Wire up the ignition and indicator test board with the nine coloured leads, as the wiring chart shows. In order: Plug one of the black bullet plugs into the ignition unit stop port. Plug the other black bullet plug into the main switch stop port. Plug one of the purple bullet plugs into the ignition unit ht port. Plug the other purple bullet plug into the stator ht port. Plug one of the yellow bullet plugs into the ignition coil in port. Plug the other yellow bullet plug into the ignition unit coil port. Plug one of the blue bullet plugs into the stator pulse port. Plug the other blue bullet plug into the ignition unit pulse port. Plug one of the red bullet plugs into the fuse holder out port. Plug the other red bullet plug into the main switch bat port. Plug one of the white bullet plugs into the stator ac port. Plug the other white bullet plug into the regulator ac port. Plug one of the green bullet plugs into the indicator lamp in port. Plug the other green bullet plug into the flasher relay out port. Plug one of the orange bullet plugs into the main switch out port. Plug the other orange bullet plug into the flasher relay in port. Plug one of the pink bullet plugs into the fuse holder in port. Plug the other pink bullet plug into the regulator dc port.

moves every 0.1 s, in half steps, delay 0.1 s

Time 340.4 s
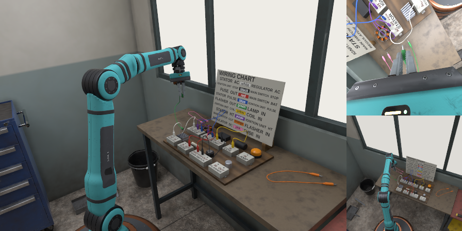C523 R499602588503598479401500487010

R485338476536518503500
R484338476536520502500
R484338477536520501500
R485338475538520500500
R487338476538520499500
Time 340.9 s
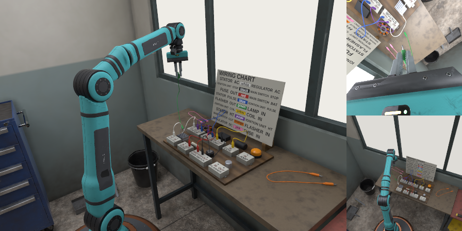C523 R496576584500600499400500498010

R488338472538520498500
R493340466538520497500
R502348450538522496500
R513362429536522495500
R529386405534524495500
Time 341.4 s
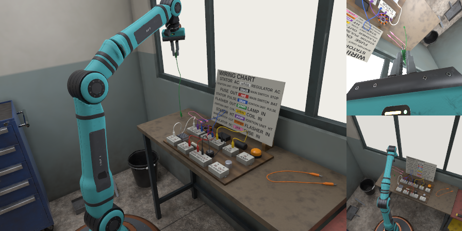C523 R495546578502597524401500511010

R540414390529524494500
R534446409
R522472443
hold
hold
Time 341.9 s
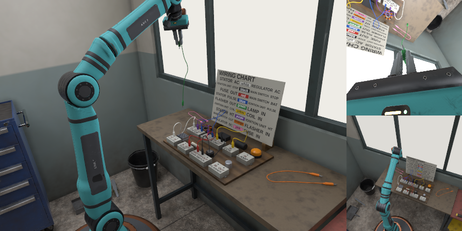C523 R501533562508592537403500523010

hold
hold
R497496497
hold
R497496497
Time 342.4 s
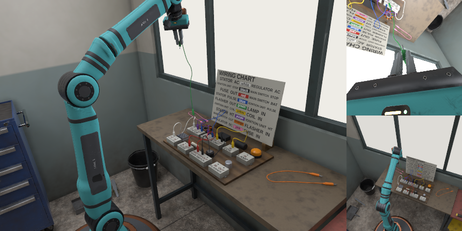C523 R502533562509592537403500523010

hold
hold
hold
hold
hold
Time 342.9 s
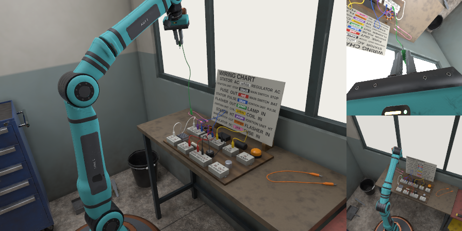C523 R502533562509592537403500523010

hold
R516496455506506499500
R537496413510512498500
R556496373514518497500
R564496355515520494500
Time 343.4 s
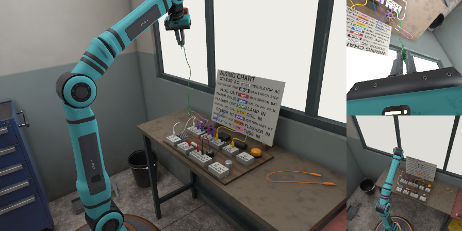C523 R506533553511591540404499527010

R567498354513520494500
R567498351513520494500
R568498352513520494500
R568498349512520493500
R570500350512522493500
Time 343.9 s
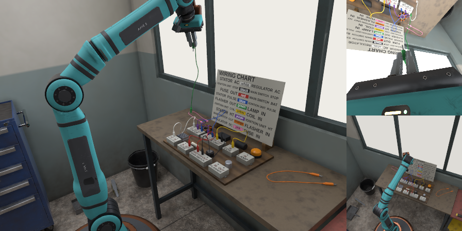C523 R519532526519586547408499539010

R570500348512522493500
R570500350512522492500
R568498348512520492500
R568498349511520492500
R569498349511520491500
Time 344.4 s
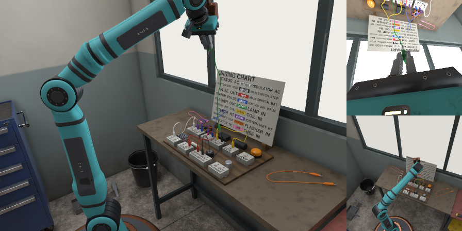C523 R531533501528582551413499550010

R571498349511520491500
R570498348511522491500
R570500348511522491500
R569498347510522490500
R569498347510520490500
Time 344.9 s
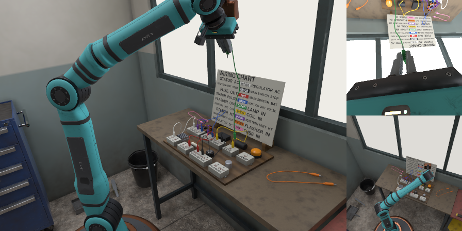C523 R545533470540575552421499562010

R571498348510520490500
R570498346510520490500
R571500346509520489500
R570498348509522489500
R570498347509522489500
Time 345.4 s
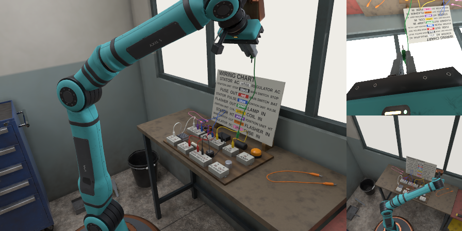C523 R559533442551569551430499571010

R570498347510522487500
R569502348510520487500
R569518350509520487500
R563536357508518488500
R556570376506516489500
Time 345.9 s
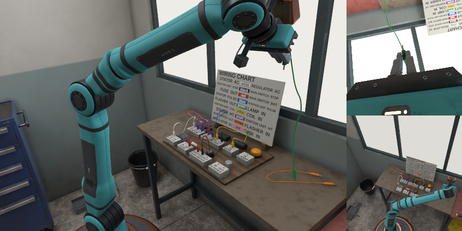C523 R571534417561562549438499579010

R544598400505514491500
R527626436
R513642475
R500646517501504498500
R491640552
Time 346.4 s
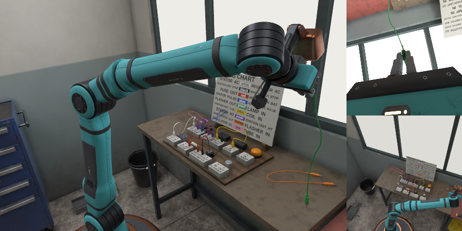C523 R579554402568558546444500583010

R485620589
R481600615
R478576637
R476558648
R475552649
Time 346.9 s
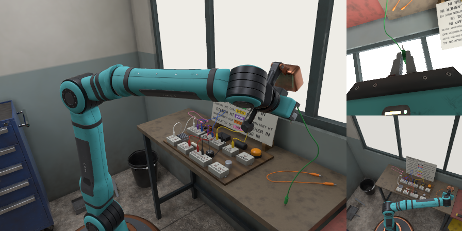C523 R576576423568558545445500583010

R475556649
R476564645
R476574640
R478586634
R478594627500500500500
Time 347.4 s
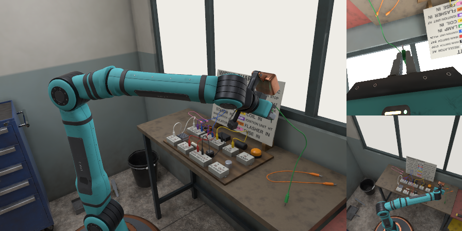C523 R572588450568558545445500583010

R479604623
R479608618
R479612615
R480614614
R481616609
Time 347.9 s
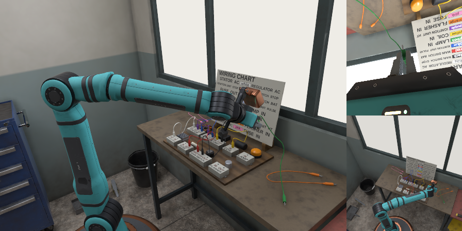C523 R569609473568558545445500583010

R482616603
R485620584
R488620562
R491606535
R493588517
